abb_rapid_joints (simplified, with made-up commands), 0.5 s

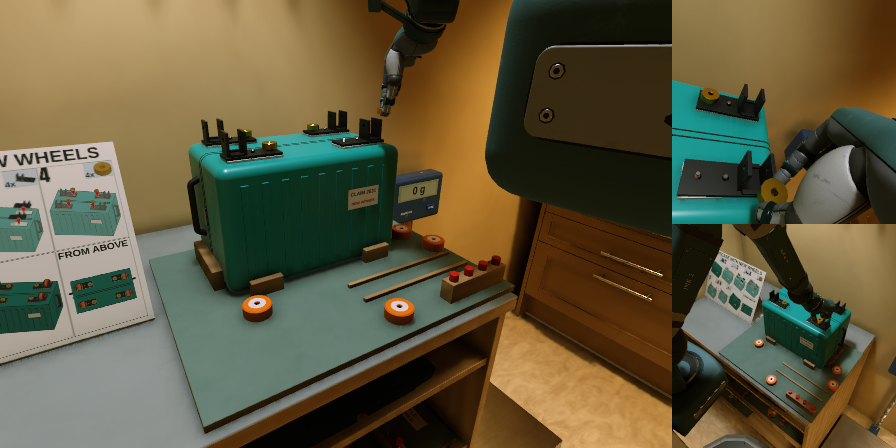R joints 25 29 124 -12 20, 540 -198 316, 14 16 -98, 75 -66 0, 10, tips 15 29 124, 15 62 125, 7 45 63. Torso joints 853. Base. Camera 57 334 399, 69 -60 -41, -65 -76 1
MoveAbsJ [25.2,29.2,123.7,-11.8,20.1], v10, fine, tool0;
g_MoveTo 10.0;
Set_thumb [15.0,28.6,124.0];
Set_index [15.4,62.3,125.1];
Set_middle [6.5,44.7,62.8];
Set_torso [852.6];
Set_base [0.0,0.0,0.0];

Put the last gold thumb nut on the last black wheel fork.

MoveAbsJ [22.5,31.5,119.7,-10.2,20.6], v80, fine, tool0;
g_MoveTo 0.0;
Set_thumb [15.8,41.0,120.6];
Set_index [17.3,50.4,121.3];
Set_middle [6.5,44.3,63.5];
